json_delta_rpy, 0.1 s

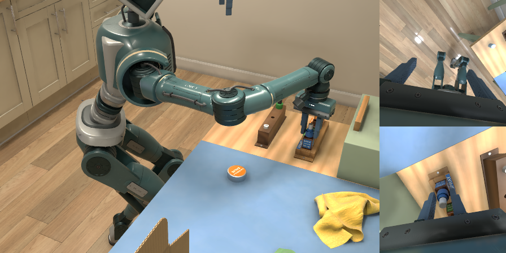R 535 -367 883, 0 0 -100, -71 70 0, 31. L 377 177 1100, 0 0 -100, 0 -100 0, 110. Base. Camera -10 -1495 1687, 12 83 -55, 99 -15 0

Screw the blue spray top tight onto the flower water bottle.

{"right": {"rotation": {"roll": 0.0, "pitch": 0.0, "yaw": 11.3}}}
